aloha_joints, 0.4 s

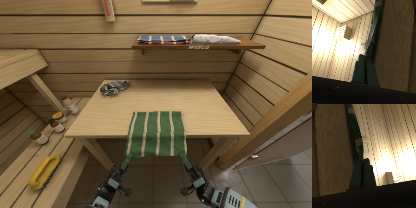R joints 39 35 -62 83 -147 -69 -127, 421 -125 745, 58 54 61, -74 2 68, 2. L joints 18 7 -11 83 -23 67 93, 419 123 745, 57 -54 62, 73 1 -68, 2. Torso joints 354. Base. Head 0 42. Camera 215 0 1262, 74 0 -67, 0 -100 0
[0.314, 0.114, -0.192, 1.442, -0.408, 1.164, 1.617, 0.02, 0.688, 0.604, -1.083, 1.447, -2.564, -1.211, -2.220, 0.02, 0.354, 0.000, 0.000, 0.000, -0.002, 0.732]

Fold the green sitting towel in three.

[0.256, 0.177, -0.215, 1.596, -0.419, 1.000, 1.720, 0.00, 0.664, 0.686, -1.074, 1.601, -2.502, -1.065, -2.214, 0.00, 0.354, 0.000, 0.000, 0.000, -0.004, 0.732]
